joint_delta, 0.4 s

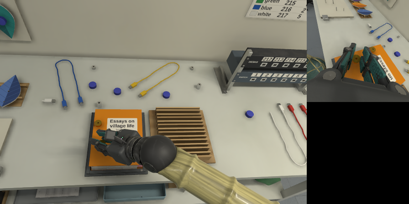R joints 77 33 86 128 76 36 -2, 482 185 915, -9 79 -61, 99 11 0, 22. Torso joints 638. Camera 306 -67 1522, 53 29 -80, 60 -79 11

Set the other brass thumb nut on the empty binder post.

R496513497505509497480478
